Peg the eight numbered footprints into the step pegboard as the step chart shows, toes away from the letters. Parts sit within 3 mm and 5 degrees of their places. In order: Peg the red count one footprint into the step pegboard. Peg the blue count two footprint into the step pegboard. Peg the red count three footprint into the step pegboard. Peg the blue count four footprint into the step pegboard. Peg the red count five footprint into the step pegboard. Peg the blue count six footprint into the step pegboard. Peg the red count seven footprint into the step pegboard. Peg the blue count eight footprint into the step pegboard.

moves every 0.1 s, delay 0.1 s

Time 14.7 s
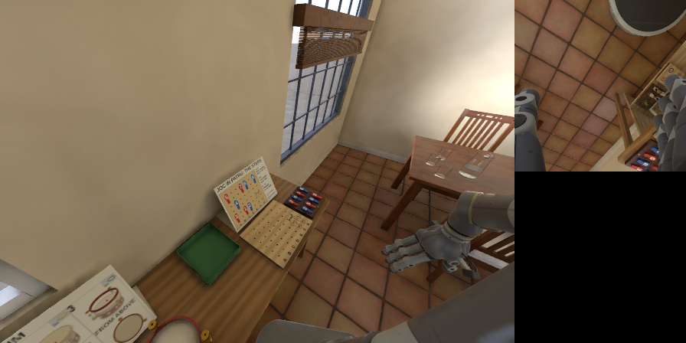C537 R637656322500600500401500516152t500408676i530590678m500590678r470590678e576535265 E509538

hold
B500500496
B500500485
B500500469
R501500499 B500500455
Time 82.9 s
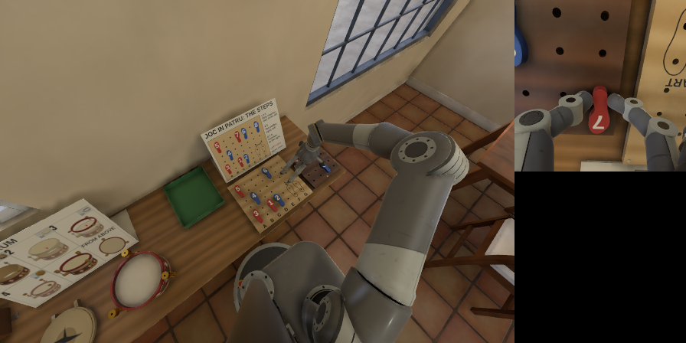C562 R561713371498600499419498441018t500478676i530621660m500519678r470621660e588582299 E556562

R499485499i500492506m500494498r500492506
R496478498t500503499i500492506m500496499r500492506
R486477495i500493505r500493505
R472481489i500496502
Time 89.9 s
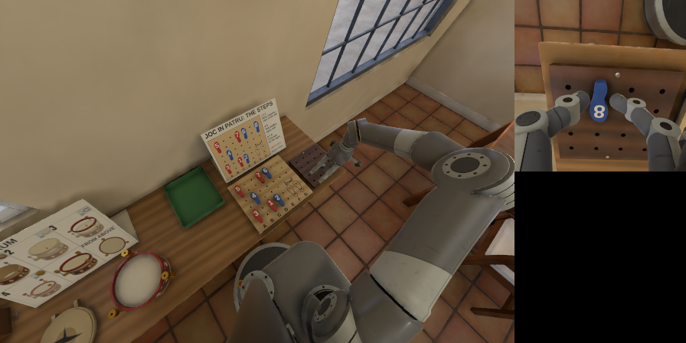C562 R597707366498600499420498441026t500474676i530625657m500523678r470623658e604580286 E556562

R499510499500502500500
R500512499500502500500
R500511500
R500510500
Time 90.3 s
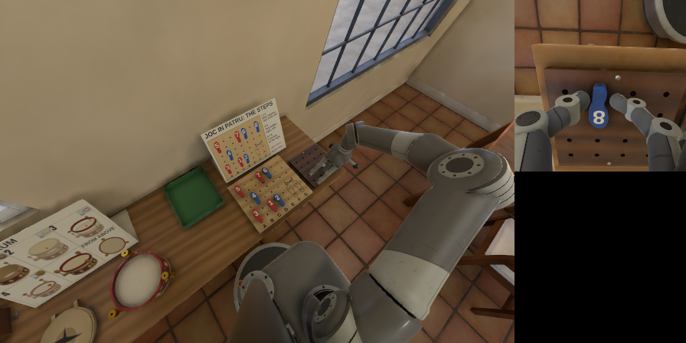C562 R597711365498600499418498443026t500474676i530625657m500523678r470623658e604582287 E556562

R500507500
R500503500
hold
hold
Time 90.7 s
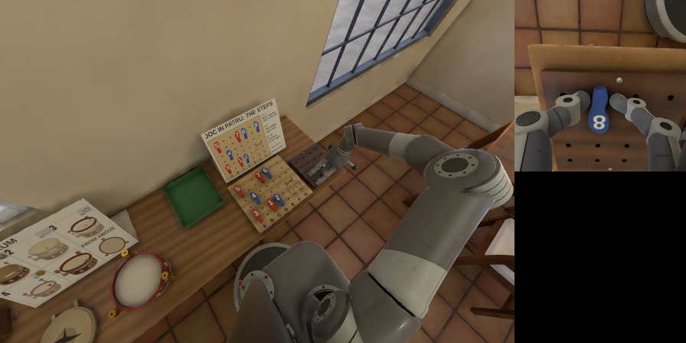C562 R597713366499600499418498443025t500474676i530625657m500523678r470623658e604584288 E556562

Rt500505500m500494500
hold
Rt500505500m500494500
Rt500501499m500498499
Rt500503499i500498502m500494498r500500499
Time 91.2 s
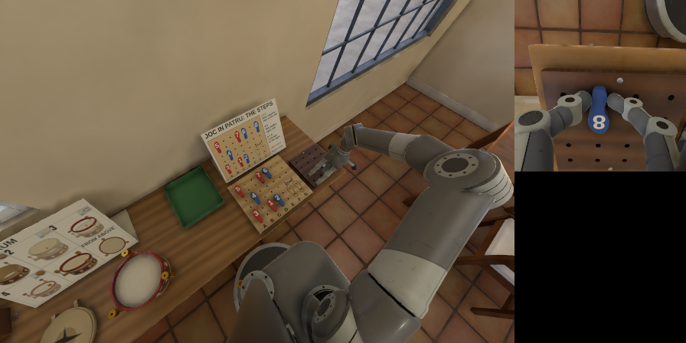C562 R597713366499600499418499443019t500477676i530625657m500519679r470623658e604583288 E556562

Rt500505498i500493506m500492497r500496503
R500498499r500493506
R500493499t500506498i500492506r500494504
R499485500t500505499i500492506m500494498r500497502
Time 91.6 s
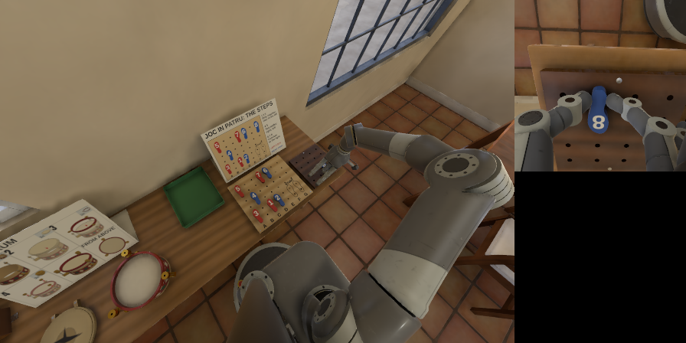C562 R597713365499600499418498443017t500477676i530619662m500518678r470615665e604583288 E556562

R495478500t500504499i500492506m500496498r500499500
R485477501i500493505r500497502
R470481502t500503499i500497502
R458488503r500497502
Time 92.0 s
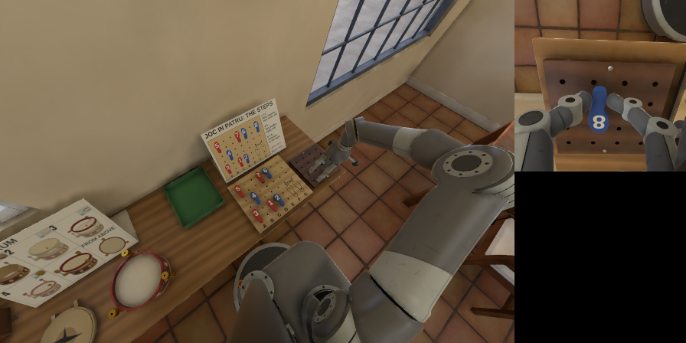C562 R592704366498600499418498443018t500477676i530610669m500518678r470612667e602578287 E556562

R454495503e484495509
R455498503
R455500502499499500500
R454500503
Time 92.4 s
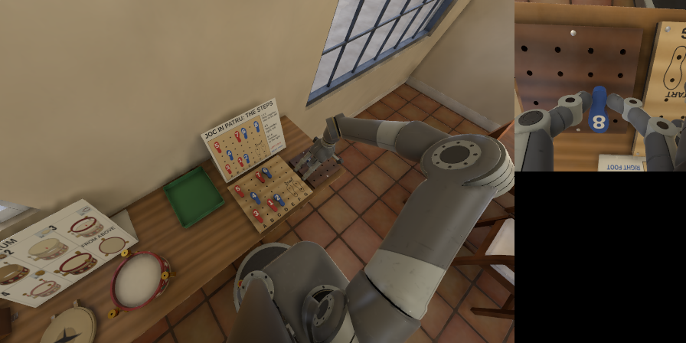C562 R572702367499600499418498443018t500477676i530610669m500518678r470610668e595574290 E556562

R453500503
R454500503
R454500502501499501500
R456501502
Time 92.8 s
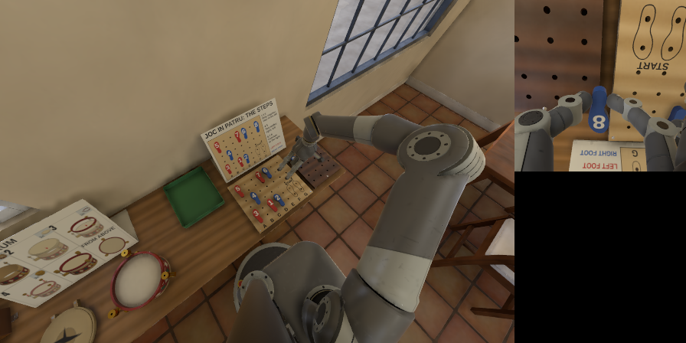C562 R552702369499600498419498442018t500477676i530610669m500518678r470610668e585574296 E556562

R458504503
R466508502
R477512501
R489511501
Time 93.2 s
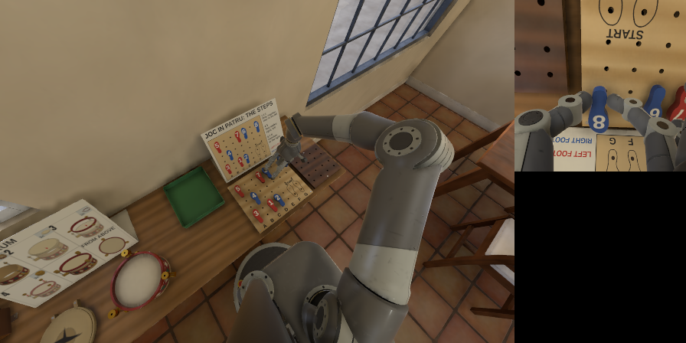C562 R535705370498600499419498441018t500477676i530610669m500518678r470610668e575576302 E556562

R496508500
R499504500
hold
hold
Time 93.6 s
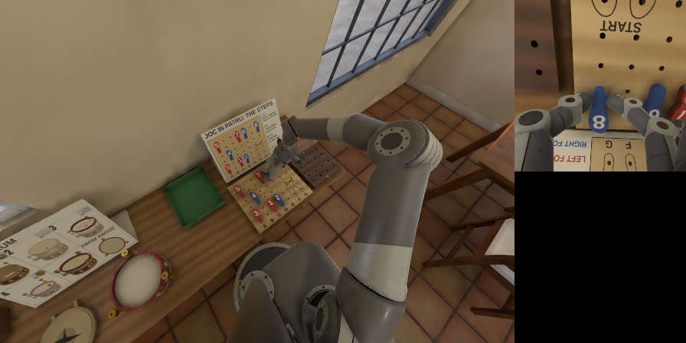C562 R533708370498600499419498441018t500477676i530610669m500518678r470610668e574578303 E556562

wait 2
R500503500500501500500
R500506500500502500500
R500507500
R500506500
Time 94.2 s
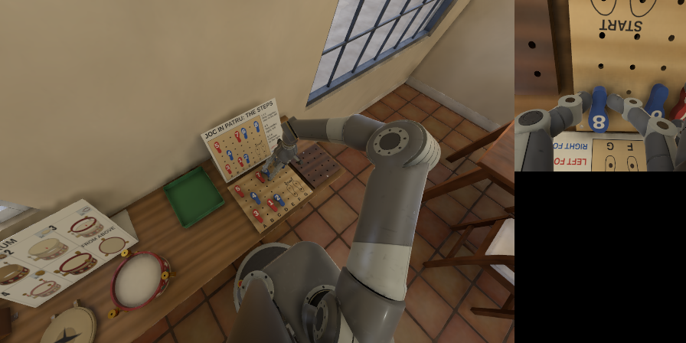C562 R533709370498600499418498443018t500477676i530610669m500518678r470610668e574579304 E556562

R500506499
R500506499
R500505500
R500503500
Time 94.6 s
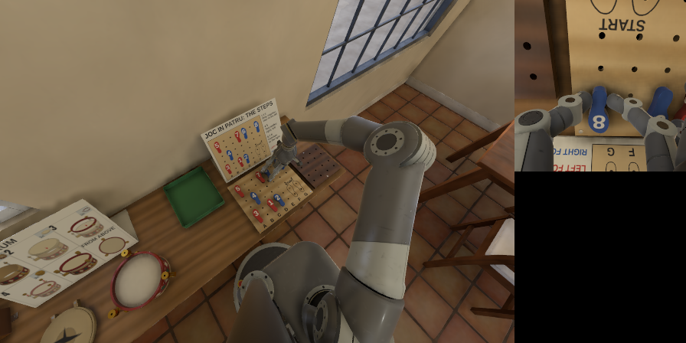C562 R533712370498600499418498443018t500477676i530610669m500518678r470610668e574580304 E556562

hold
hold
Rt500502499m500498499
Rt500499500m500499500
Rt500498500m500501500
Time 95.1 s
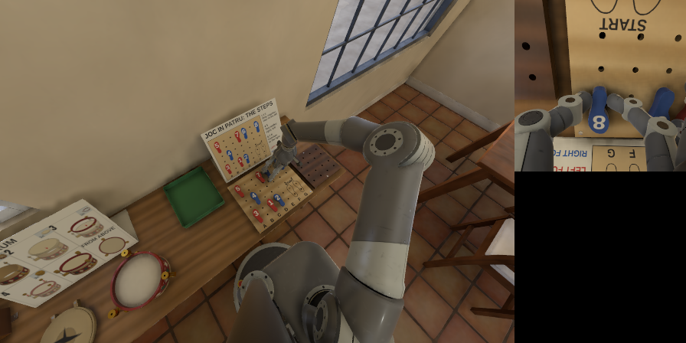C562 R533712370498600499418498443018t500477676i530610669m500519678r470610668e573581305 E556562

Rt500497500m500503500
Rt500497500
hold
Rt500498500
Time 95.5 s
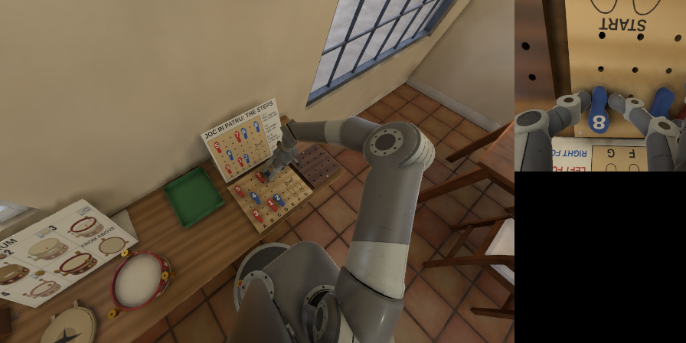C562 R533712370498600499418498443023t500475676i530610669m500521678r470610668e574581305 E556562

hold
R500497500
R500492500t500499500
R500486500t500501500i500506496m500501500r500506496
R500482500i500510492r500510492
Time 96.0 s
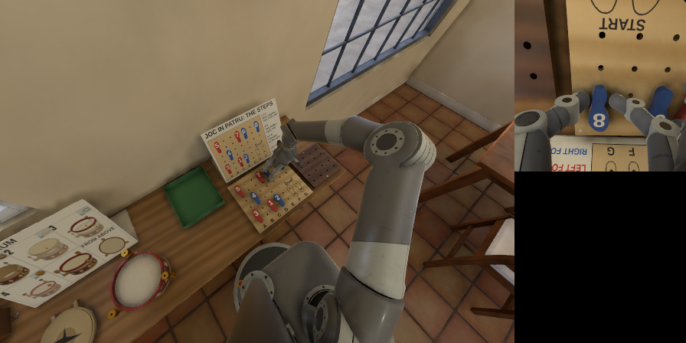C562 R533711370498600499418498443025t500473676i530610669m500522678r470610668e574580304 E556562

R501482499i500511491m500501500r500511491
R501485500i500509493r500509493
R500490500i500506495r500506495
Ri500503497
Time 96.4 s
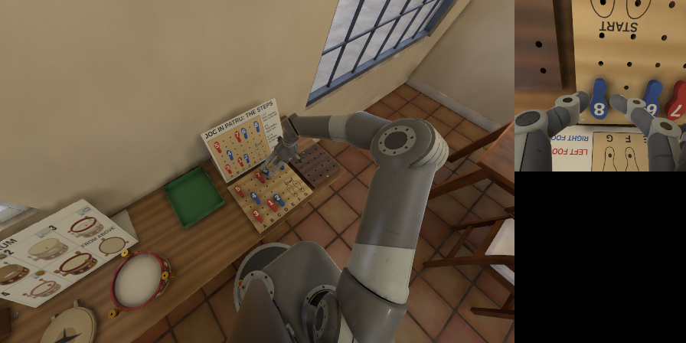C562 R533704370498600499418498443025t500474676i530621660m500523678r470621660e574575302 E556562

Rr500501499
R500500500i500503497r500501499
Ri500503497r500501499
R503495496t500492500i500503497m500509500
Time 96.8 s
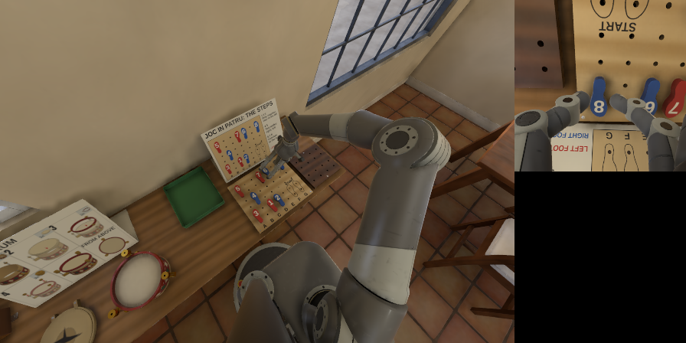C562 R533702370498600499418498443025t500474676i530620661m500523678r470624657e574575302 E556562

R509488488t500483500m500517500
R516479479t500482500i500506495m500518500e515478481
R521471472e519471473
R523467468i500508493
